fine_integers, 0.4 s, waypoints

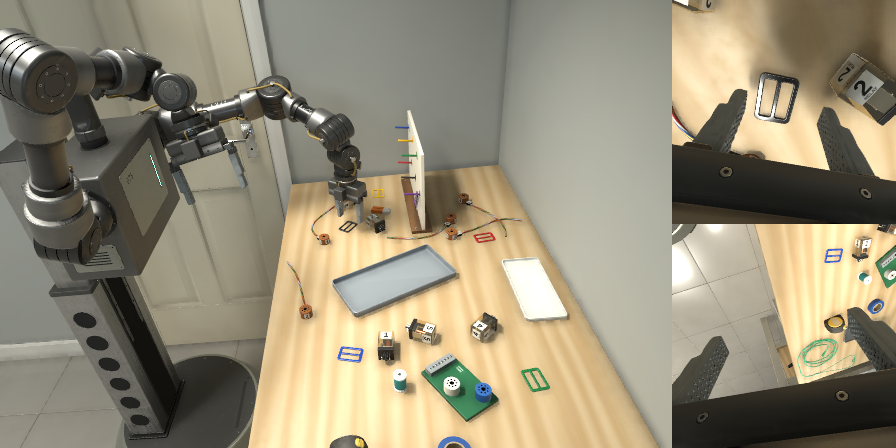R 371 -186 387, 21 -26 -94, 98 3 21, 110. L 623 201 41, 0 0 -100, 79 -61 0, 66. Base. Camera 686 -1079 879, -7 83 -56, 99 1 -11
37104,-18632,38731,19809,19801,-506,11000,62263,20098,4145,-28164,-13837,56,6576,0,0,0

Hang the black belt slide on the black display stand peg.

37088,-18624,38738,19808,19800,-505,11000,61269,19973,1427,-28103,-13965,65,6576,-5,0,-1
